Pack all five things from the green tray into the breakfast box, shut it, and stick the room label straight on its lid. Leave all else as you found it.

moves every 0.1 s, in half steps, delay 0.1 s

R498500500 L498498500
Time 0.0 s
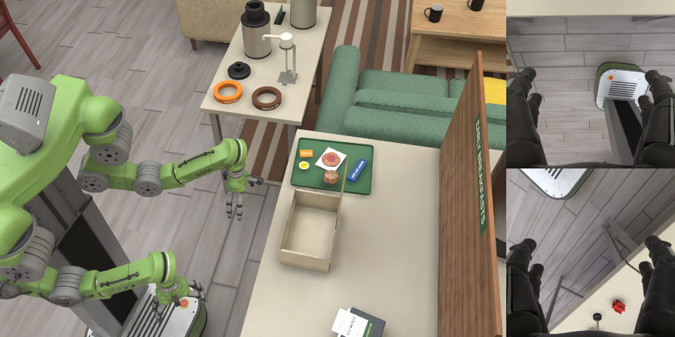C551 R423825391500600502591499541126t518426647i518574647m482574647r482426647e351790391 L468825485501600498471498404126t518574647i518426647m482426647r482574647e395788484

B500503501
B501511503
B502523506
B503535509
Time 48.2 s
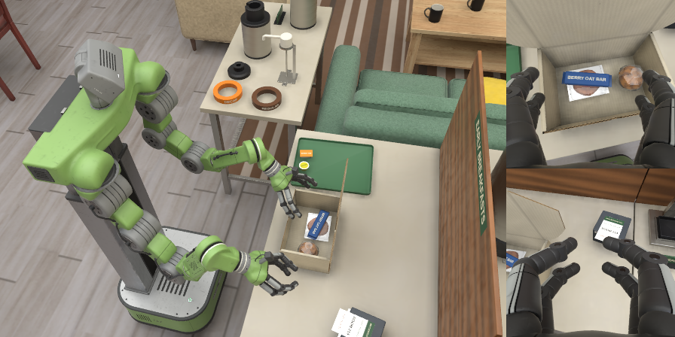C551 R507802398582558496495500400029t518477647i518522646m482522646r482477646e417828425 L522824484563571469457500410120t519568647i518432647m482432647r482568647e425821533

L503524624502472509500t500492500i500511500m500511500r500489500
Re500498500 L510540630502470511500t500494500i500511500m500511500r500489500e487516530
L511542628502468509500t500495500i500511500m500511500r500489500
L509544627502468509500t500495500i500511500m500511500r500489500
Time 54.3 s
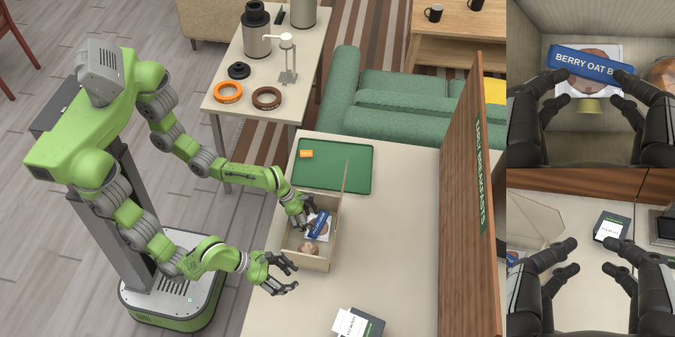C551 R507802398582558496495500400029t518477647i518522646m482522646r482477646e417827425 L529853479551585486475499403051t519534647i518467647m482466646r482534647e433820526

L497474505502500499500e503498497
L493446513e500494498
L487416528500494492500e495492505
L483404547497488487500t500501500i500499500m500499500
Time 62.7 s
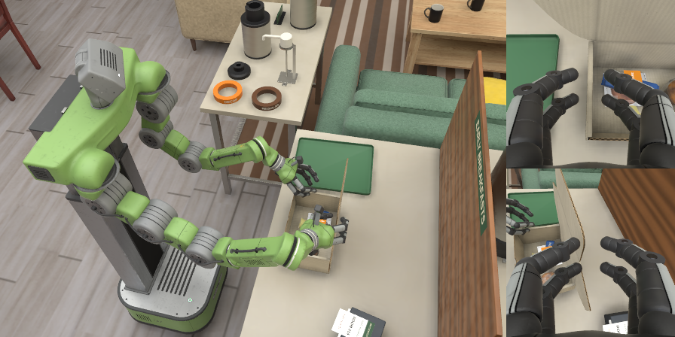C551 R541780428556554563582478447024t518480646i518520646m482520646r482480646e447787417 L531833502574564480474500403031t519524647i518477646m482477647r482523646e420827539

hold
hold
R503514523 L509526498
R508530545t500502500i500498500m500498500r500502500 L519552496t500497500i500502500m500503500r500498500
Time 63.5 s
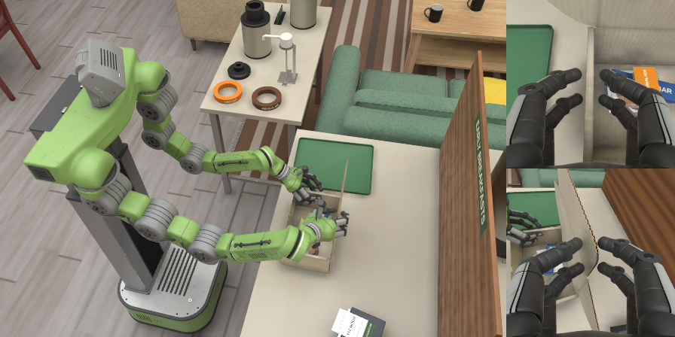C551 R544788439555555563582478447016t518484646i518516646m482516646r482484646e447792423 L537846501574565481474500403020t519518647i518482646m482482647r482519646e421829539

Rt500504500i500495500m500495500r500505500 L498502500
Rt500504500i500495500m500495500r500505500 Lt500495500i500505500m500506500r500495500
Rt500504500i500495500m500495500r500505500 Lt500495500i500505500m500506500r500495500
Rt500504500i500495500m500495500r500505500 Lt500495500i500505500m500501499r500495500
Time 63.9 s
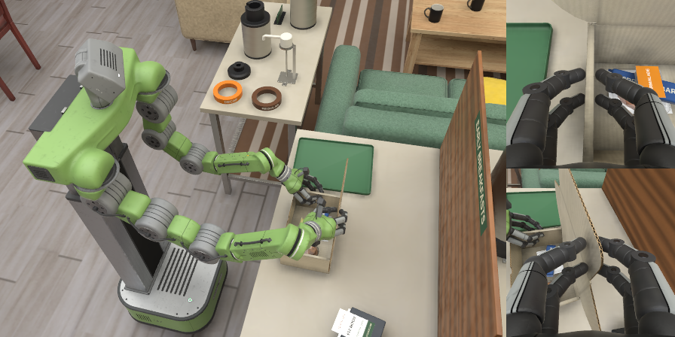C551 R544788439555554563582478447006t518489646i518511647m482511647r482490647e447793424 L537847501574564481474500403009t519512647i518486647m482487647r482513647e421830539

R498500501t500504500i500495500m500495500r500505500 Lt500499500i500505500m500500499r500495500
Rt500504500i500500499m500500499r500500499 Lt500497498i500505498m500507497r500496498
Rt500505498i500491496m500491496r500509496 Lt500490495i500514493m500518493r500488494
Rt500511494i500481490m500481490r500518490 Lt500484492i500523488m500526488r500480489
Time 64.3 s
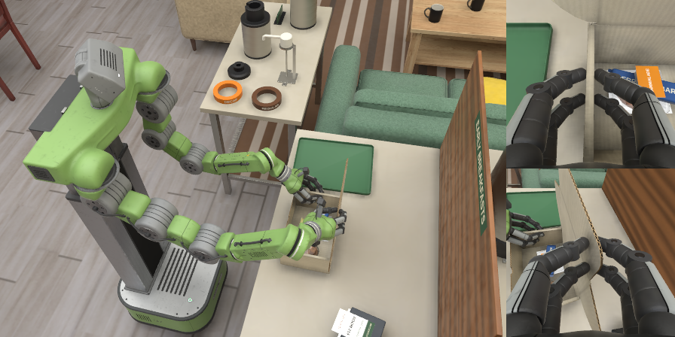C551 R544788439555554563582478447001t518492647i518509647m482509647r482491647e447793424 L537847501574564481474500403006t519511647i518488647m482488647r482511647e421830539

Rt500515491i500474486m500474486r500525487 Lt500482491i500524487m500526487r500477488
R498500500r500523487
hold
Rr500522488
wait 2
R487502501494496482500
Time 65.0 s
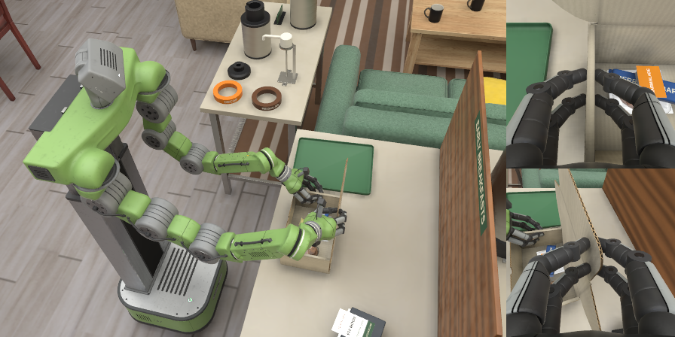C551 R544789440555554563582478447000t518493645i518507646m482507646r482494646e447793424 L537847501574565481474500403004t519510646i518490646m482490646r482510646e421830539

R479506503488490462500
R470510505480484444500
R466516506475480434500
R468524507470478429500
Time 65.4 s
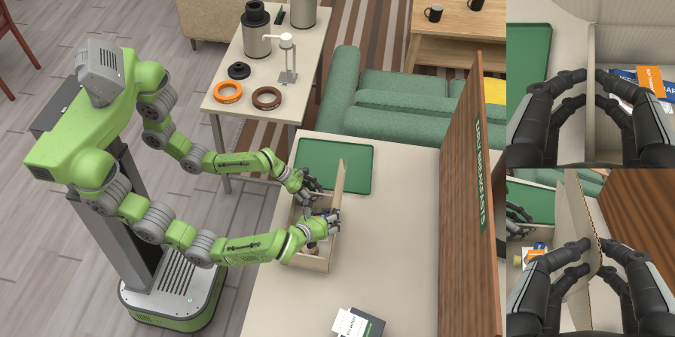C551 R540789440564544563576451457000t519494645i518508646m482506646r482492646e442803424 L537847501574565480474500403004t519510646i518490646m482490646r482510646e421830539

R471530508468480429500t500512494m500479488
R476536507465482430500
R480540506463486430500
R487544503466492426500i500476487r500525487
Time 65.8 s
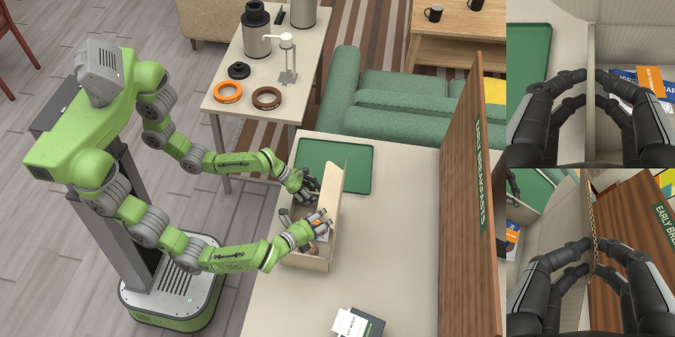C551 R534793442573525564546413481000t519494645i518508646m482505646r482492646e431818427 L537847501574565480474500403004t519510646i518490646m482490646r482510646e421830539

R491546502471496423500
R495546503475498422500
R500544502477500423500
R506542499480502421500
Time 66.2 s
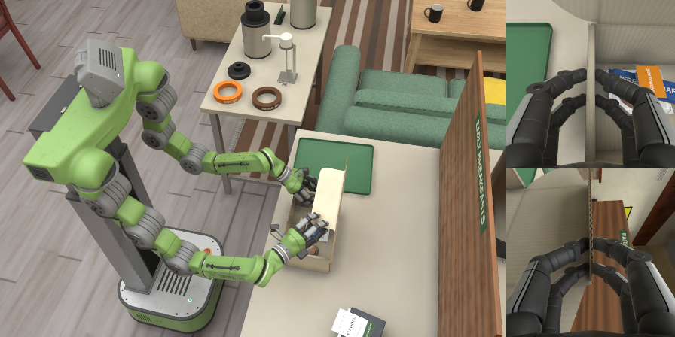C551 R533800442577497564495400501000t519494645i518507646m482506646r482493646e420829431 L537847501574565481474500403004t519510646i518490646m482490646r482510646e422830539

R511540498479500423500t500510495i500482491m500483492r500518491
R513534499481500432500t500503498i500494497m500494497r500506497
R511526498484502445500t500499500i500501500m500501500r500499500
R506516499491502467500t500499500i500501500r500499500
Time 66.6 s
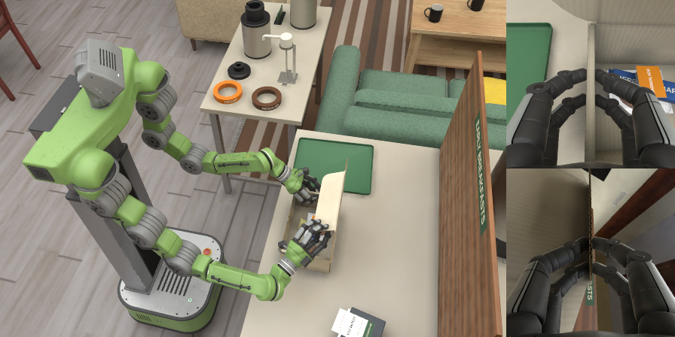C551 R535807442567467566445418515000t519493646i518509646m482508646r482492646e422828431 L537847501574565481474500403004t519510646i518490646m482490646r482510646e421830539

Rt500498500i500501500m500501500r500498500
R500502502499500498500t500497500i500500499m500501499r500497500
Rt500494500i500503499m500505499r500494500
Rt500488500i500510499m500512499r500488500
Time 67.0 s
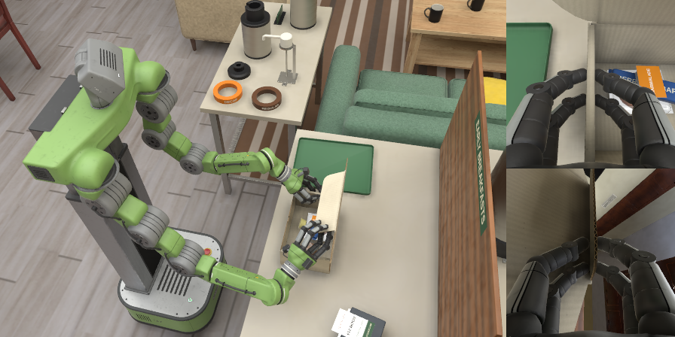C551 R535807441566464566440421516006t519491646i518513647m482511646r482490646e423827430 L537847501574565481474500403004t519510646i518490646m482490646r482510646e421830539

R500500502500500500500t500488501i500512499m500515500r500488500
Rt500491501i500510499m500511500 Lm500524488r500477488
R498500501i500505499m500504501r500493501 Lt500485493i500520490m500521490r500480490
R480502487504500511500r500494501 L498496501t500494498i500509497m500509497r500491497
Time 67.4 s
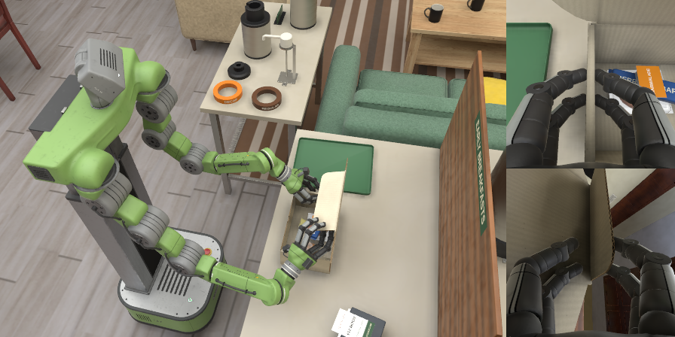C551 R535807442566464566440421516034t519478646i518528647m482524646r482481646e423827430 L537847501574565481474500403004t519510646i518490646m482490646r482510646e421830539

R458506469508500527500i500498499r500494501 L498492501t500501500i500499500m500499500r500501500
R450506451516500545500i500495499r500497500 L496490501t500501500
R454502442525500557500i500493499r500501500 L496490501t500501499i500498499m500499499r500501499
R469500439531500567500i500492499 L487470503t500501499i500498499m500498499r500501499
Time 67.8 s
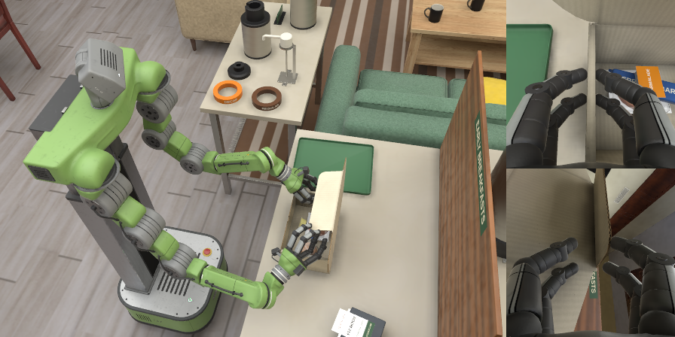C551 R528809435573474564460409509036t519477647i518530646m482523647r482475647e416832431 L537846501574565480474500403008t519512647i518488646m482488647r482512647e421830539

R481502442534500572500i500494500 L480444506500504498500t500504500i500496500m500495500r500504500
R487498443536502572500i500498501 L478430507503522495500t500510500i500490500m500488500r500511500
R489498444536504572500 L483434504508544492500m500490500
R497500446536506574500 L491444502513564489500t500507500r500507500
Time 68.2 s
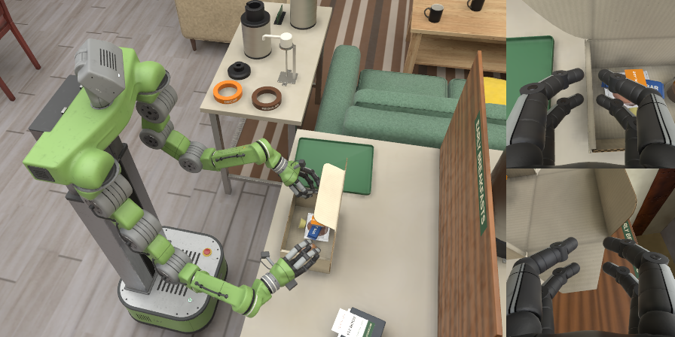C551 R524810422580498559508401485030t519477647i518523646m482523647r482477647e412833427 L533835501573563474465502406020t519518646i518482646m482481647r482518646e421828539

R504502448533508576500t500502500i500499500m500498500r500502500 L503454503513574487500t500500501i500500501m500501500r500500501
R514506452529510577500i500497499m500497499r500503499 L519458515511568488500t500498500e564480517
R523510456525514578500t500507498i500490497m500490497r500510497 L533458533508550492500t500498500e576476518
R532510460520518579500t500501500i500498500m500498500r500501500 L554454560503520497500i500501500r500499500
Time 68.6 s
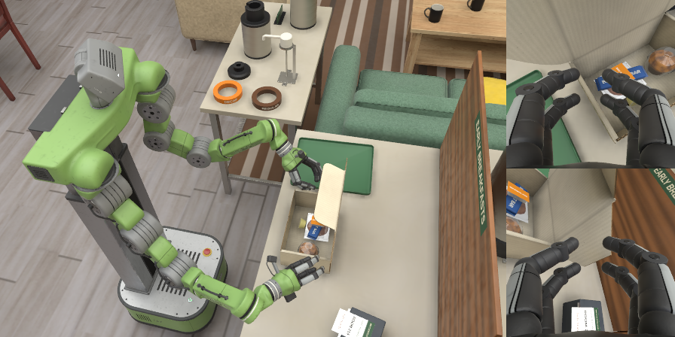C551 R526812411577527558554424463026t519479647i518522646m482521646r482479646e418825419 L535826502560561448428514432025t519520647i518479647m482479646r482521647e427825543

R537510464516518578500t500506498i500493498m500493498r500507498 L572454585500496502500
R532508469513516567500t500498501i500503502m500503502r500497502 L586462586502506500500
R526506477510514552500 L591470573508534494500
R515506487505510532500 L584484553511558488500
